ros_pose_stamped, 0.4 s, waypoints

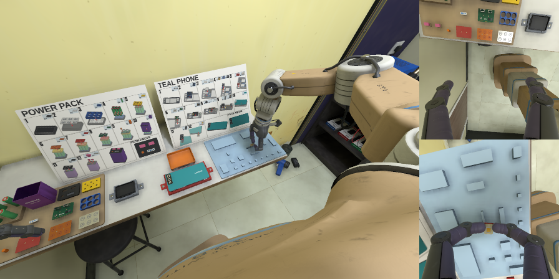R 379 -446 34, 0 0 -100, -93 36 0, 9, tips 0 -14 130, 0 12 131. L 329 307 236, 0 0 -100, 0 -100 0, 126, tips 0 75 146, 0 -74 147. Base. Head -30 50. Camera 85 -40 619, 55 -33 -77, -51 -86 0
right_pose: {position: {x: 0.3788, y: -0.4457, z: 0.0337}, orientation: {x: -0.564, y: 0.825, z: 0.000, w: 0.002}}
right_gripper: {position: 0.0094}
right_thumb: {thumb_x: 0.0000, thumb_y: -0.0136, thumb_z: 0.1299}
right_index: {index_x: 0.0000, index_y: 0.0124, index_z: 0.1305}
left_pose: {position: {x: 0.3287, y: 0.3071, z: 0.2356}, orientation: {x: -1.000, y: 0.000, z: 0.001, w: 0.000}}
left_gripper: {position: 0.1261}
left_thumb: {thumb_x: 0.0000, thumb_y: 0.0746, thumb_z: 0.1460}
left_index: {index_x: 0.0000, index_y: -0.0740, index_z: 0.1466}
base: {forward: 0.0000, left: 0.0000, turn_left: 0.000}
head: {pan: -0.531, tilt: 0.868}

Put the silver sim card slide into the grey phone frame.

right_pose: {position: {x: 0.3904, y: -0.4061, z: 0.0337}, orientation: {x: -0.362, y: 0.932, z: 0.002, w: 0.001}}
right_gripper: {position: 0.0000}
right_thumb: {thumb_x: 0.0000, thumb_y: -0.0109, thumb_z: 0.1284}
right_index: {index_x: 0.0000, index_y: 0.0072, index_z: 0.1280}
left_pose: {position: {x: 0.3286, y: 0.3079, z: 0.2355}, orientation: {x: -1.000, y: 0.000, z: 0.001, w: 0.000}}
base: {forward: 0.0004, left: 0.0005, turn_left: 0.000}
